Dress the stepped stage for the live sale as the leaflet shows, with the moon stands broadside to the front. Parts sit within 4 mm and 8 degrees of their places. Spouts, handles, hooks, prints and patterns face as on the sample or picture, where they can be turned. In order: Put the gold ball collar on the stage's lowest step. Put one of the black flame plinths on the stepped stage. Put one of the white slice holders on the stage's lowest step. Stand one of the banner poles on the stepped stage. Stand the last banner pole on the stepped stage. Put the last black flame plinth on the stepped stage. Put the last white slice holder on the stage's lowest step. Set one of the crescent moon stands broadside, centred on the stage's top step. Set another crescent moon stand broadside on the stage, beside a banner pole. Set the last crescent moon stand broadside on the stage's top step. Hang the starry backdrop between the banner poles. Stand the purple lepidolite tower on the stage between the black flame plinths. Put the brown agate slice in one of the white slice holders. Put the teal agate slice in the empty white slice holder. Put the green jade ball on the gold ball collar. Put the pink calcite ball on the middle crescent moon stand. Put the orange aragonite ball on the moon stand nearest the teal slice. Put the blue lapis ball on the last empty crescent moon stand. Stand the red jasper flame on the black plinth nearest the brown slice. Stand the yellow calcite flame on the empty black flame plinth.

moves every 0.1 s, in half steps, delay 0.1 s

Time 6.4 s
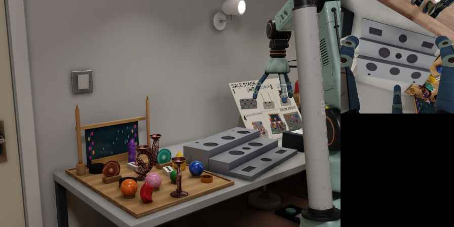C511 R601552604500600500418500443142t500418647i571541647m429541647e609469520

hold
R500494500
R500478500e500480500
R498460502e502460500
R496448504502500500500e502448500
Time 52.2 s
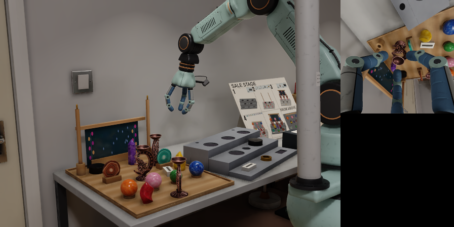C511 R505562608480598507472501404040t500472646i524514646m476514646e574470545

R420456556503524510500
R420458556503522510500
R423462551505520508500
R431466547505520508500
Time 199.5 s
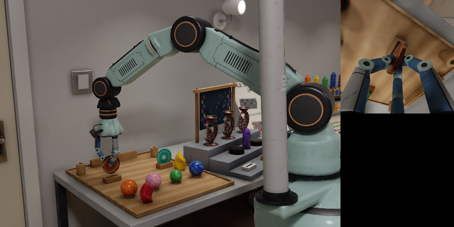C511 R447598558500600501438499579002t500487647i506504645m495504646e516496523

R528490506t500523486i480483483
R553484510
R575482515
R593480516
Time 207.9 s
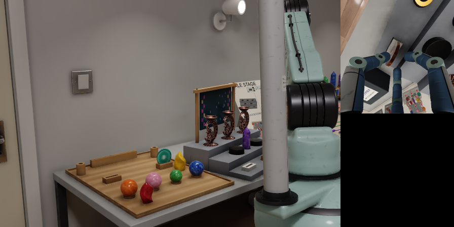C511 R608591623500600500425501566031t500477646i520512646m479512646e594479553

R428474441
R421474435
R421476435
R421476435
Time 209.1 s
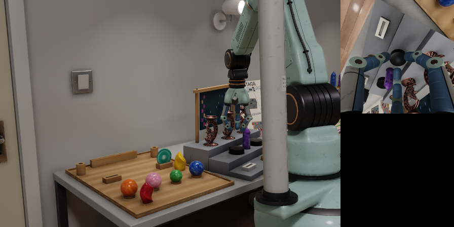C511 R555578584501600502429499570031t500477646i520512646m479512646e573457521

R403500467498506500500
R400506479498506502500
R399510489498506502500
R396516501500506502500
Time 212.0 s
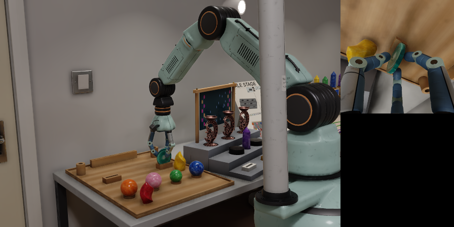C511 R492603593500600500438499578027t500479646i518511646m481511647e537487541

Rt500505500i496498500m504497500
Rt500505500i496498500m504497500
Rt500505500i496498500m504497500
Rt500505500i496497500m505498500
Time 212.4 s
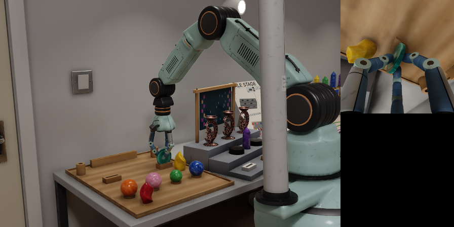C511 R492603593500600500438499578018t500484647i515509646m485508647e537487541

Rt500505500i496497500m505498500
Rt500499500i496497500m503499500
Rt500499500i495497500m500500499
Ri495496499
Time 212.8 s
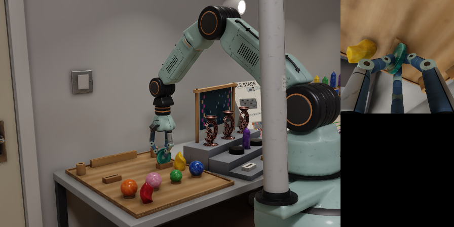C511 R492603593500600500438499578012t500486647i512507647m488507647e537487541

Ri494496499
Ri494496499m499500500
Rt500503498i496498498m501499499
Rt500513494i487492491m512492493
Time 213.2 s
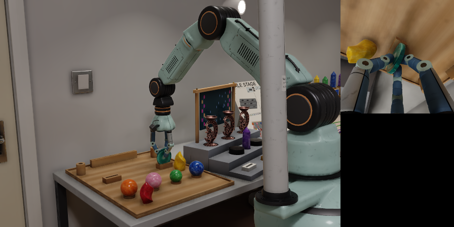C511 R492603593500600500438499578010t500485647i508505648m488507646e537487541

Rt500520489i478487483m522487486
Rt500523486i475483478m524486482
Rt500522487m520487484
Rm519487485
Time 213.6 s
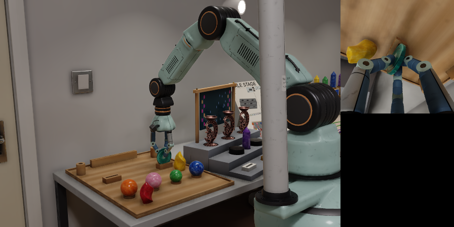C511 R492603593500600500438500578003t500488646i505505646m493505644e537487541

R500496500i478483480
R500492500
R498486500
R498480500
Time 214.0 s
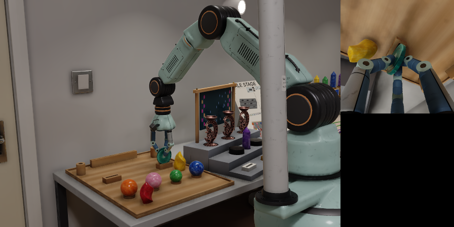C511 R492602593500600500438500578002t500488646i505505646m493505644e537487541

R500480500
R502486500i478482480
R500494500
Ri479481480
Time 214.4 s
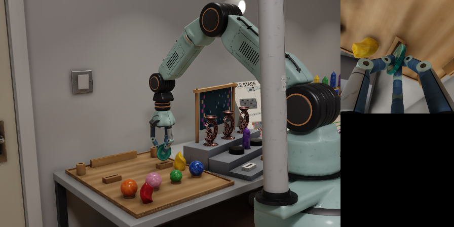C511 R492598593500600500438499578002t500488646i505505645m493505644e538485540

hold
hold
hold
R508490499i479480480m518486486
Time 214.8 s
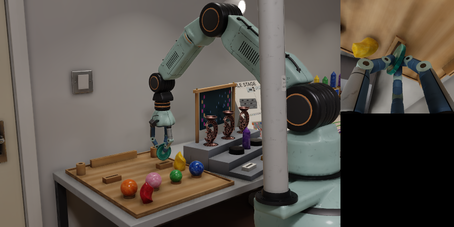C511 R492598593500600500438499578002t500488646i505505645m493505644e538485540

R518478497
R534460492500498500500
R551448486
R567440481500496500500
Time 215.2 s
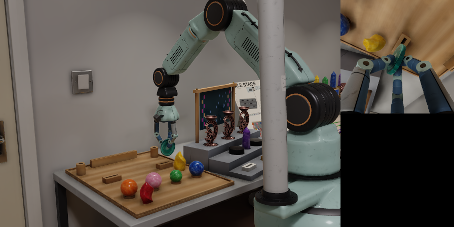C511 R499590591499600501437499578002t500487646i505504645m493505644e544477536

R577442477498494498500
R586454470498492498500i480480480m517487486
R592468468498492498500
R596486467498492498500
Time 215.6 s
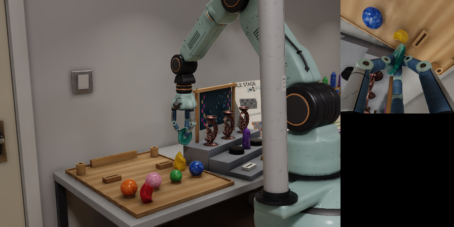C511 R514581586499600500434500575002t500487646i505504645m493505644e553468530

R596502469498492496500i476485479m520487484
R596518473500492496500
R595528477500492498500
R595534479498494498500
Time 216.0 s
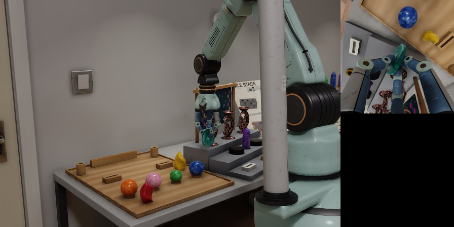C511 R538584579501600500429501570002t500488646i505505645m493505644e565460524

R593536482498494496500
R591536486500492496500
R587536488500492498500
R576530491500494498500
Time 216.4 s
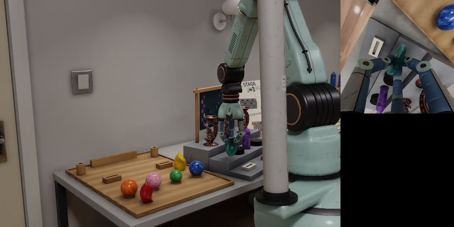C511 R556591576502600499426502567002t500488646i505505645m493505644e570460525

R562524494500496498500
R544518497
R528514498500498498500
R514508499
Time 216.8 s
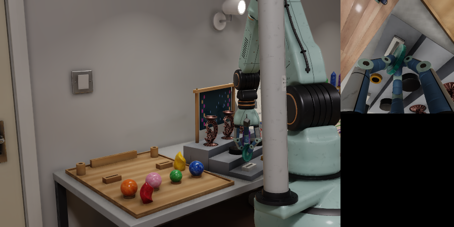C511 R568596575502600499423503564002t500488646i505505645m493505644e575461529

hold
Ri477483480m521487484
hold
hold
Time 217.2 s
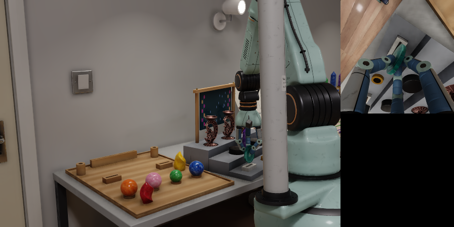C511 R569597575503600499423503564002t500488646i505505645m493505644e575461529

R500502500500498500500
R500504498500496500500
R500508498
R500510500
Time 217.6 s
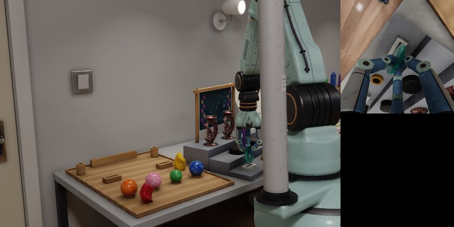C511 R569598575503600499422503563002t500488646i505505645m493505644e575462530

R500510500
R500510500
R500510500
R500498500
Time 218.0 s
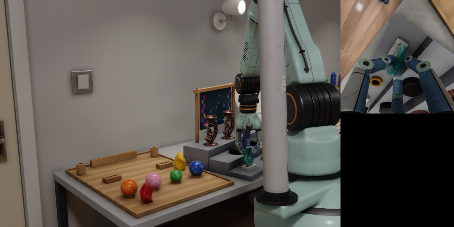C511 R569599575503600499422503563002t500488646i505505645m494505644e574462531

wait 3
R500500500
hold
hold
R500498500500502502500
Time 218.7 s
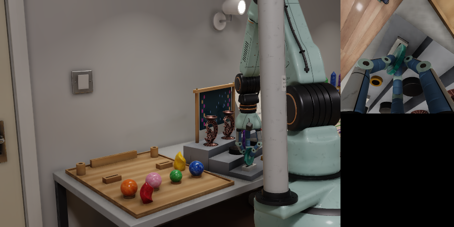C511 R569599575503600499422503563002t500488646i505505645m494505644e574462531

hold
R500504500
R500508500
R500510500
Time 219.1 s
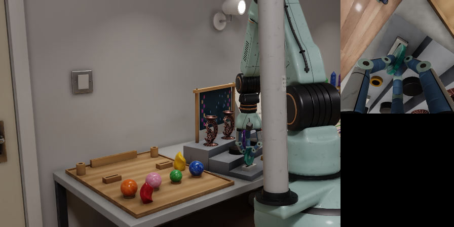C511 R569600575502600499423502564002t500488646i505505645m494505644e574463531

R500510500
R500510500
R500508500
R500506500
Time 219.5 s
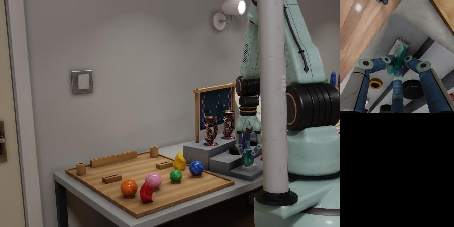C511 R569601575502600499423502564002t500488646i505505645m494505644e574463533

R500500500
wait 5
Rt500512494i487489490m512492492
Rt500501499i499499499m501499499
Rt500498500i502501500m498501500
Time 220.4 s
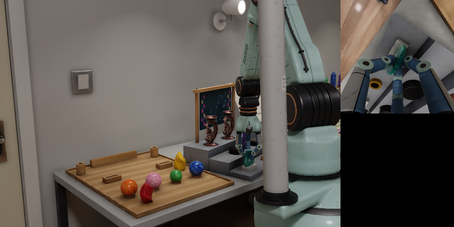C511 R569602575502600499423502564003t500487646i505505646m493505644e574463533

Rt500496500i503502500m497502500
Rt500491500i512506500m491505501
Rt500489500i515507500m487506502
Rt500493500i513505501m490505502
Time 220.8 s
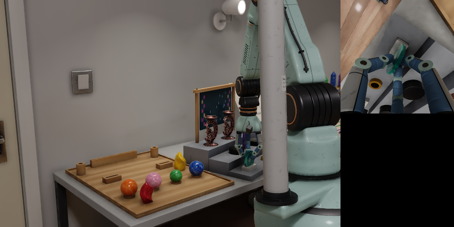C511 R569602575502600499423502564016t500480646i511508646m488508644e574464533

Rt500498500i506502501
R500494500t500501500m498501501
R500484500
R500472500
